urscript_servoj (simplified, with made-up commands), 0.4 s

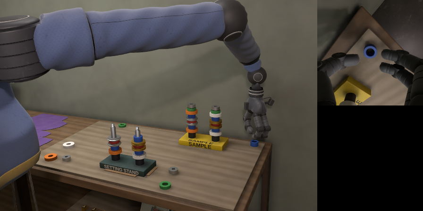R joints 98 45 -129 56 -65 23 -112, 894 -665 59, -1 0 -100, -82 -58 1, 41, tips 0 -33 159, 15 31 160, -15 31 160. Torso joints 783. Base. Camera -484 -818 612, 88 38 -29, 38 -92 -5
servoj([1.7074, 0.7899, -2.2492, 0.9704, -1.1327, 0.3963, -1.9479])
rq_move(186)
set_thumb([0.000, -0.033, 0.159])
set_index([0.015, 0.031, 0.160])
set_middle([-0.015, 0.031, 0.160])
set_torso([0.783])
set_base([0.000, 0.000, 0.0000])

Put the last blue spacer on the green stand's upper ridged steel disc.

servoj([1.6986, 0.7862, -2.2430, 0.9606, -1.1339, 0.3959, -1.9524])
rq_move(187)
set_torso([0.780])
set_base([0.000, 0.000, -0.0003])
